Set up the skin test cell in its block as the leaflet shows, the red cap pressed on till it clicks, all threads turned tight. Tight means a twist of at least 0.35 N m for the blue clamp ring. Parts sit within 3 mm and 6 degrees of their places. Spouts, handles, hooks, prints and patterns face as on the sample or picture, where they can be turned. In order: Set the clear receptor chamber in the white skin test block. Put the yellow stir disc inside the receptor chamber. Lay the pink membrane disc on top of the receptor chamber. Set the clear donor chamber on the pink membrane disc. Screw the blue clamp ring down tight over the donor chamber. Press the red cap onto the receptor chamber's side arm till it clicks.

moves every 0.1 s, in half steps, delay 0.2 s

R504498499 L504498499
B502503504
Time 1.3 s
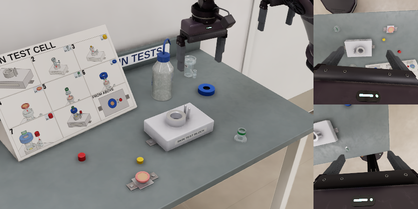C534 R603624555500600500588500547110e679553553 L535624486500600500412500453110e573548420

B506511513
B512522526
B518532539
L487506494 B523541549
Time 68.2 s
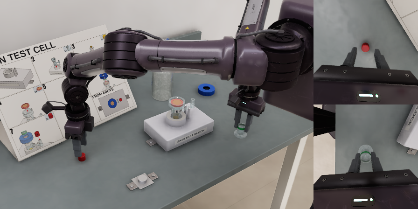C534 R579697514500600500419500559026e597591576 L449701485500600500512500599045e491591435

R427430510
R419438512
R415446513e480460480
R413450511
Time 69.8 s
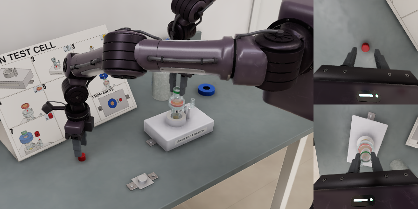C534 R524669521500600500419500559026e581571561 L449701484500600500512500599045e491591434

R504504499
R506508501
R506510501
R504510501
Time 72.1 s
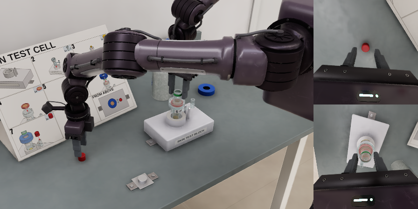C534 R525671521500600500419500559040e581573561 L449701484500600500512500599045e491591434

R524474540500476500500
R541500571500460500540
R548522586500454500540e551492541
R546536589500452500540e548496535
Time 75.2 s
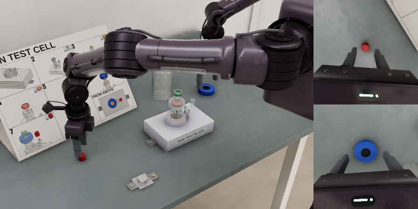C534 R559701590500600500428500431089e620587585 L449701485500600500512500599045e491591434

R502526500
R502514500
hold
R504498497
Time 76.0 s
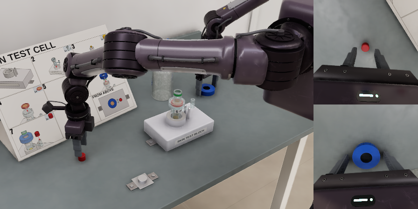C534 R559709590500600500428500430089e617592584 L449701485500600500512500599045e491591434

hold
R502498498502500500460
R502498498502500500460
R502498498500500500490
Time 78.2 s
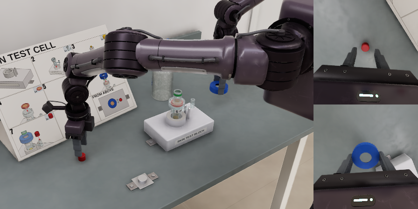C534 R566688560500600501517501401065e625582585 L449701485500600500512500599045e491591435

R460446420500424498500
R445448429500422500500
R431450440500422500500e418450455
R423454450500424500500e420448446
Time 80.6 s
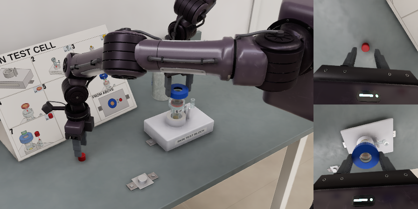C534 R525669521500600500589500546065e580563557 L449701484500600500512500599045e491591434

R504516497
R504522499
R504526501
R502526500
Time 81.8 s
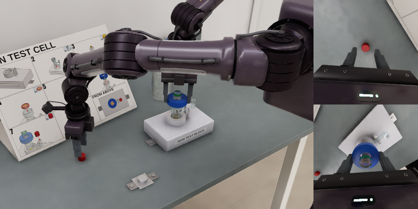C534 R524677521500600500599500487065e579573559 L449701484500600500512500599045e491591435

R506506501498604500500
R506506501498604500500e501518504
R506506499500604500500e498504498
R506506499500604500500e498502498
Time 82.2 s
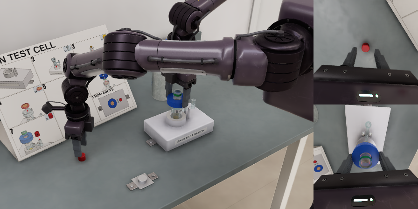C534 R524677521500600500561500420065e580580561 L449701484500600500512500599045e491591434

R506506499500604500500e498508498
R506506499500604500500e498506498
R506506499498602500500e497504496
R506506499498604500500e498506498
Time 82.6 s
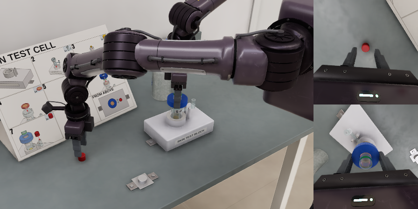C534 R524677521500600500486500401065e580580561 L449701484500600500512500599045e491591434

R506506499500604500500e498512500
R506506499500604500500e495506495
R506506499498604500500e497504496
R505506497498602500500e497502496
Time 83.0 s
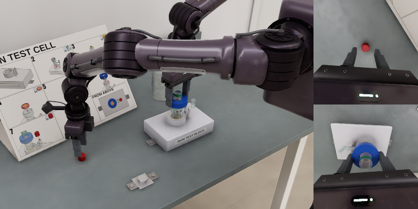C534 R524677521500600500420500440065e580580562 L449701484500600500512500599045e491591435

R504506497500604500500e495506495
R504506497500604500500e495508497
R504506499498604500500e498510498
R504506499498604500500e497504496
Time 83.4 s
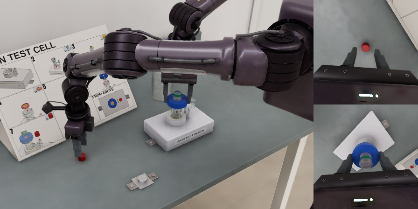C534 R525677521500600501401500514065e580580561 L449701484500600500512500599045e491592434

R504506499498604500500e497506496
R502506498500602500500e498504498
R502506500500604500500e498512500
R504506499500604500500e498508498
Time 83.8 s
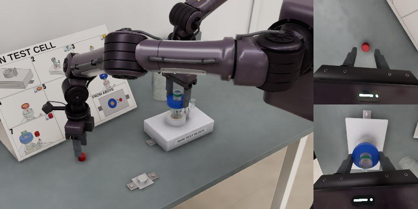C534 R525678521500600500440500580065e580580561 L449701484500600500512500599045e491592434

R504506499500604502500e500506502
R502506500500604502500
R502506502498604500500e503526505
R502506502498596500500
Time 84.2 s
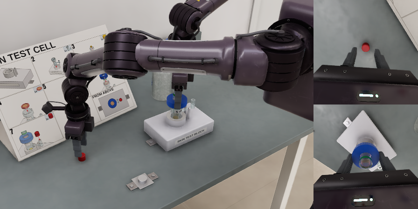C534 R525678521500600501514499599065e580581562 L449701484500600500512500599045e491591435

R504506501500560500500
R504506501500522500500
hold
hold
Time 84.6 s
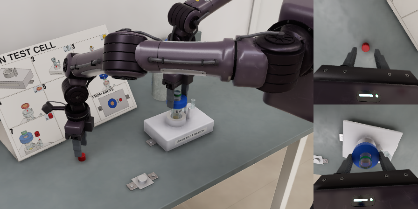C534 R525678521500600500564500577065e580585563 L449701484500600500512500599045e491592434

R502498502
hold
hold
hold
R504500499500500502514
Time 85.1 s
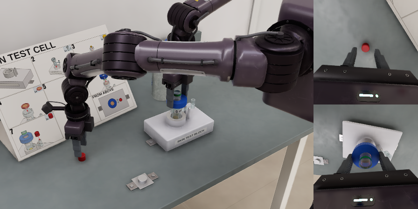C534 R524678521500600500564500576065e580585563 L449701484500600500512500599045e491592434

hold
hold
hold
hold
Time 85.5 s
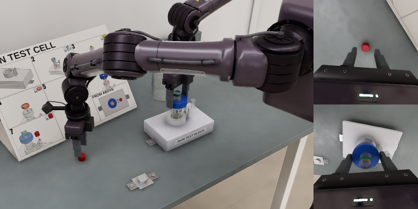C534 R525678521500600500564500576077e581585563 L449701484500600500512500599045e491592434

R504498501500490500500
R505498503500474500500
R503498504500444500500
R502498502500414500500
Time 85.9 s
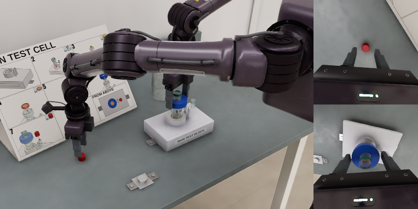C534 R525678521500600500562500578079e581585563 L449701484500600500512500599045e491592434

R504500499500398500500e491472487
R504500499500394502500
R504498499500394502500
R504498499500394500500e491472484
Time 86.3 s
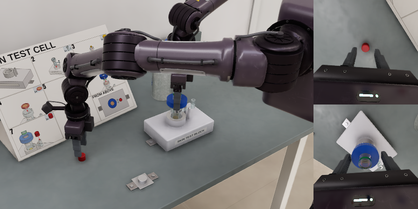C534 R525678521500600500498500600079e580581562 L449701484500600500512500599045e491592434

R502498502500394500500
R502498502500394500500
R504500499500394500500e492468479
R504500499500394500500
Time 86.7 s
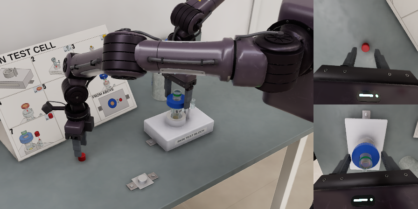C534 R524678521500600500426500567079e579574560 L449701484500600500512500599045e491592434

R504498499500394502500
R504498499500394502500
R502498502500394500500e491472473
R504498501500394500500
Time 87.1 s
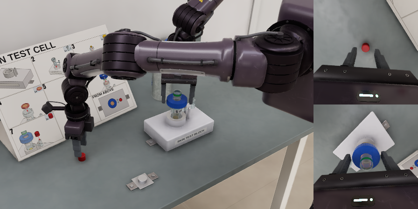C534 R525678521500600500400500492079e578567556 L449701484500600500512500599045e491592434

R504498501500394500500
R504500499500394500500e496494489
R502498500500394502500e498504498
R502498502500394502500e498504500
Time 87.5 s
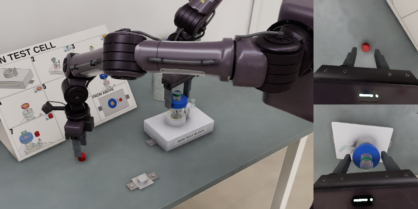C534 R525678521500600500438500422079e577561550 L449701484500600500512500599045e491592434

R504498501500394500500e495504497
R504500499500394500500e495504497
R504500499500394500500e498506500
R504498499500394500500e497502496
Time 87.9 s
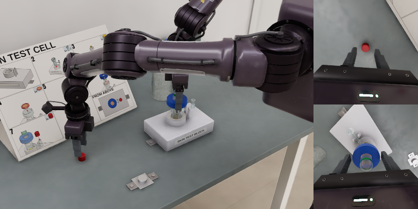C534 R525678521500600500514500401079e577560550 L449701485500600500512500599045e491592434

R502498500500394500500e497500495
R502498502500394500500e498502498
R504498501500394500500e498506502
R504498499500394500500e498504500
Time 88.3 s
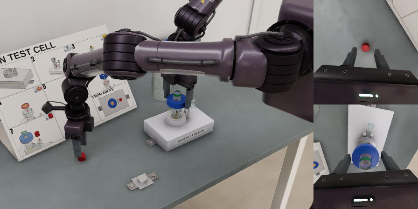C534 R524678521500600500582500442079e577560550 L449701484500600500512500599045e491592434

R504500499500394500500e498504498 L504514501
R502500500500394500500 L504534501
R502498502500394500500 L506540499
R502498502500394500500 L504532499500500500500
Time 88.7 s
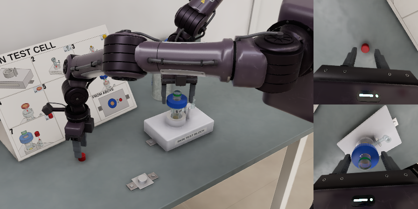C534 R525678521500600500598500520079e577560550 L449703485500600500512500599045e491593435

R504498499500426500500 L504518497
R504498499500470502500 L504504499
hold
R504500501500500500460 L504496501500500500460
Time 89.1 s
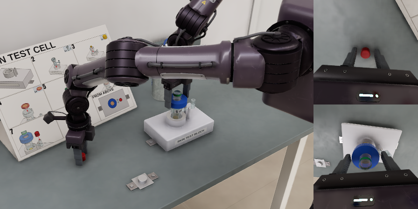C534 R524678521500600500567500574079e576555544 L449710484500600500512500599045e492597437

R504500501500502500460 L504496499500500500460
R504498501500502500460 L504498499500500500460
R502498500500500500460
R502498500500500500490 L504498499
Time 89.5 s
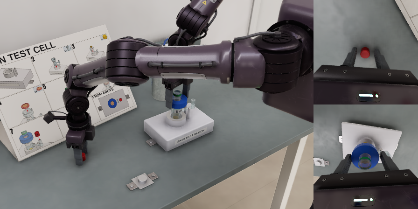C534 R525678521500600500567500574067e576555544 L449709485500600500512500599045e492598437

R504498499500500500490
R504498501500500500490
L504496499500500500460
L504496499500500500470
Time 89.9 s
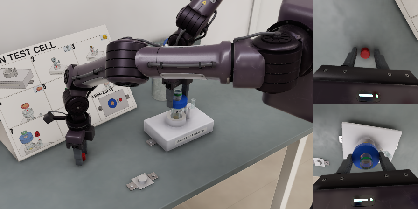C534 R524678521500600500567500574065e576555544 L449710485500600500512500599037e492598438

hold
R504498499
hold
L504498499
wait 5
L506496499
hold
hold
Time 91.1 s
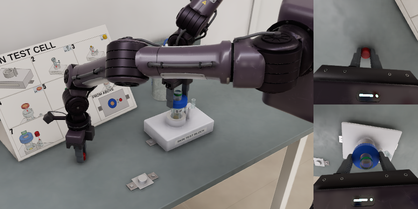C534 R525678521500600500567500574065e576555544 L449710485500600500512500599022e492598438

R502498500500546500500
R502498500500590500500
R504498501498604500500
R504498501498606502500
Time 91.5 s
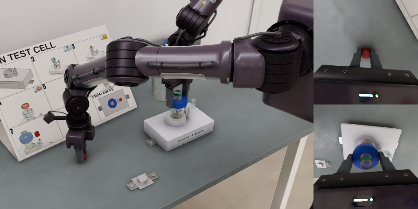C534 R524678521500600500577500564065e576556545 L449709485500600500512500599022e492597437

R504500499500606502500
R504498499500604500500
R504498499500604500500
R502500500500606500500
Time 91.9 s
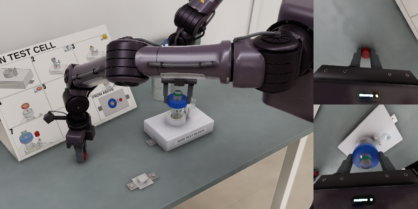C534 R525678521499600500599501489065e577563552 L449709485500600500512500599022e492597437

R502500502500606500500
R504498501500606500500
R504498499500606502500e503530514
R504498501500606502500
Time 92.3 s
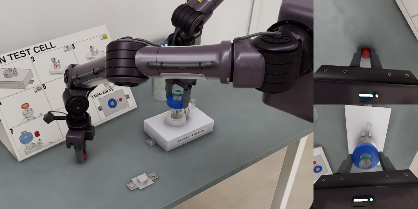C534 R524678521500600500561500421065e578571557 L449709485500600500512500599022e492597437

R504500501500606500500
R504500501500606500500
R502498502500606500500e501526506
R504498501500604500500e498508498
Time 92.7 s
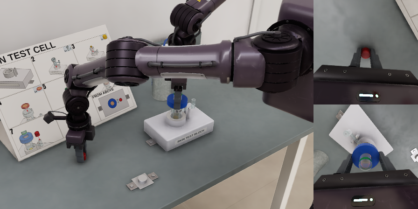C534 R525678521500600500494500400065e579578561 L449709485500600500512500599022e492597437

R504498499500604500500e498506498
R504498499500606500500e495496493
R504500499500606500500
R504498499500606500500e498502498
